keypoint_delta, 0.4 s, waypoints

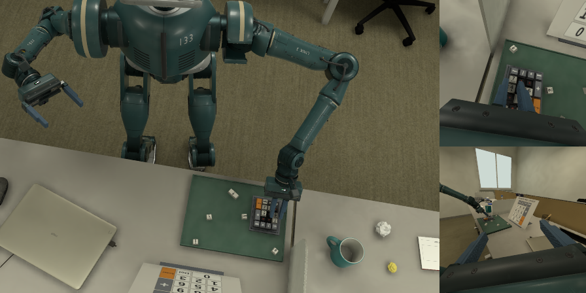R -350 1101 599, 74 7 -67, -64 -25 -73, 110. L 301 1314 380, -8 78 -62, -99 1 14, 19. Base. Camera 2117, 8 90 42, 100 -9 0

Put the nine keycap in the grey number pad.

R500500500 L489487501509499493526500503 B500500500
